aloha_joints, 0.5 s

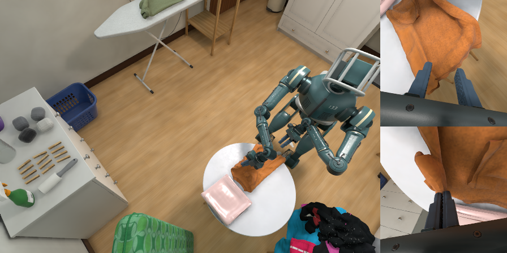R joints 65 2 -60 58 21 -97 38, 634 -86 779, 40 -35 -85, 1 93 -38, 2. L joints 80 14 -105 135 30 -102 -117, 346 -2 797, 69 -13 -71, -64 -57 -52, 38. Torso joints 262. Base. Camera 1215 -14 2134, -34 -33 -88, -73 68 2
[1.402, 0.239, -1.834, 2.354, 0.521, -1.775, -2.046, 0.35, 1.143, 0.028, -1.042, 1.021, 0.370, -1.695, 0.667, 0.02, 0.262, 0.000, 0.000, 0.000]

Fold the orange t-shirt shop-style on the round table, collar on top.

[1.402, 0.239, -1.834, 2.354, 0.521, -1.775, -2.046, 0.35, 1.159, -0.109, -1.130, 0.847, 0.280, -1.646, 0.690, 0.00, 0.262, 0.000, 0.000, 0.000]
